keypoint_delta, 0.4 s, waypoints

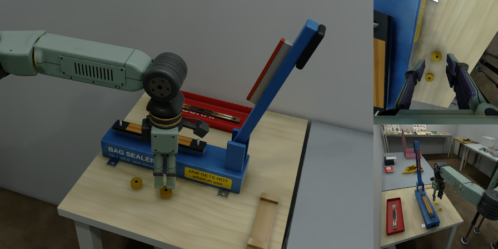R -26 666 652, 0 100 1, -2 1 -100, 44. Base. Camera 736, 2 63 77, 100 -3 0

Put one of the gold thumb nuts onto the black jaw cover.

R499527497495500499508500500 B500500500
